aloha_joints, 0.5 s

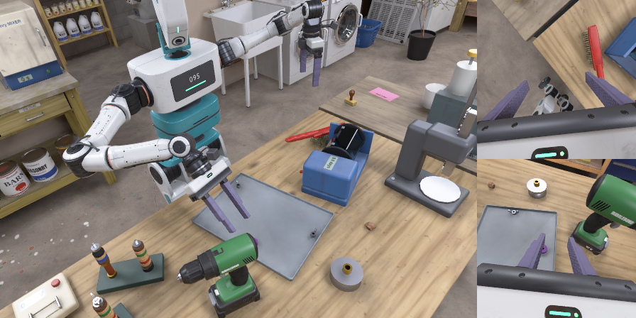R joints 84 57 -78 102 -121 66 46, 634 -285 138, 68 4 -73, 7 -100 0, 51. L joints 122 72 -93 102 106 -114 89, 387 398 230, 0 0 -100, 83 -56 0, 128. Torso joints 379. Base. Camera 1075 -649 832, -58 51 -64, 71 70 -9
[2.122, 1.258, -1.630, 1.778, 1.847, -1.986, 1.553, 1.00, 1.474, 1.000, -1.368, 1.788, -2.107, 1.146, 0.795, 0.40, 0.379, 0.000, 0.000, 0.000]

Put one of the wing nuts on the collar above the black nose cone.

[2.122, 1.259, -1.630, 1.778, 1.847, -1.986, 1.552, 1.00, 1.445, 0.623, -1.391, 1.436, -2.179, 1.100, 0.775, 0.40, 0.379, 0.000, 0.000, 0.000]
